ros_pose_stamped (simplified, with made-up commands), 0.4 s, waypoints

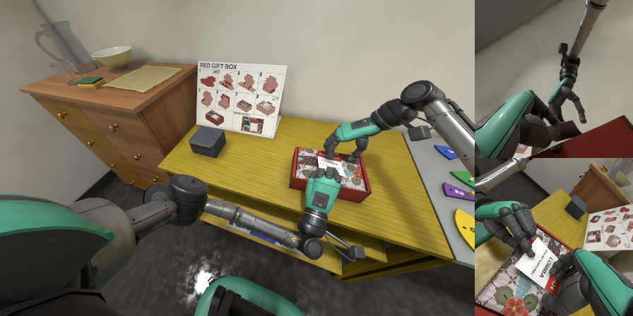R 605 -122 818, 0 -10 -100, -3 99 -10, 36, tips 15 22 124, 21 72 126, 4 72 125, -12 73 121, -27 75 109. L 531 -97 819, 96 -17 -23, -24 -8 -97, 0, tips 15 -41 124, 17 -50 125, 7 -45 63, -10 -43 56, -22 -42 51. Base. Camera 169 33 1222, 60 30 -74, 37 -92 -8
right_pose: {position: {x: 0.6052, y: -0.1218, z: 0.8185}, orientation: {x: 0.013, y: -0.999, z: 0.049, w: 0.002}}
right_gripper: {position: 0.0358}
right_thumb: {thumb_x: 0.0154, thumb_y: 0.0216, thumb_z: 0.1244}
right_index: {index_x: 0.0210, index_y: 0.0725, index_z: 0.1256}
right_middle: {middle_x: 0.0038, middle_y: 0.0724, middle_z: 0.1253}
right_ring: {ring_x: -0.0121, ring_y: 0.0730, ring_z: 0.1213}
right_little: {little_x: -0.0275, little_y: 0.0748, little_z: 0.1091}
left_pose: {position: {x: 0.5312, y: -0.0974, z: 0.8189}, orientation: {x: -0.539, y: 0.569, z: -0.499, w: 0.370}}
left_gripper: {position: 0.0000}
left_thumb: {thumb_x: 0.0147, thumb_y: -0.0414, thumb_z: 0.1235}
left_index: {index_x: 0.0169, index_y: -0.0500, index_z: 0.1252}
left_middle: {middle_x: 0.0065, middle_y: -0.0451, middle_z: 0.0629}
left_ring: {ring_x: -0.0100, ring_y: -0.0427, ring_z: 0.0560}
left_little: {little_x: -0.0217, little_y: -0.0421, little_z: 0.0512}
base: {forward: 0.0000, left: 0.0000, turn_left: 0.000}

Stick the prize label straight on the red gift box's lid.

right_pose: {position: {x: 0.6051, y: -0.1180, z: 0.7973}, orientation: {x: 0.014, y: -0.998, z: 0.054, w: 0.001}}
right_gripper: {position: 0.0359}
right_thumb: {thumb_x: 0.0154, thumb_y: 0.0215, thumb_z: 0.1244}
right_index: {index_x: 0.0210, index_y: 0.0732, index_z: 0.1256}
right_middle: {middle_x: 0.0043, middle_y: 0.0720, middle_z: 0.1253}
right_ring: {ring_x: -0.0121, ring_y: 0.0729, ring_z: 0.1213}
right_little: {little_x: -0.0275, little_y: 0.0747, little_z: 0.1091}
left_pose: {position: {x: 0.5311, y: -0.0976, z: 0.8188}, orientation: {x: -0.539, y: 0.569, z: -0.499, w: 0.370}}
left_gripper: {position: 0.0005}
left_thumb: {thumb_x: 0.0199, thumb_y: -0.0708, thumb_z: 0.1084}
left_index: {index_x: 0.0229, index_y: -0.0216, index_z: 0.1101}
left_middle: {middle_x: 0.0065, middle_y: -0.0451, middle_z: 0.0627}
left_ring: {ring_x: -0.0098, ring_y: -0.0425, ring_z: 0.0562}
left_little: {little_x: -0.0213, little_y: -0.0421, little_z: 0.0513}
base: {forward: -0.0001, left: -0.0001, turn_left: 0.000}
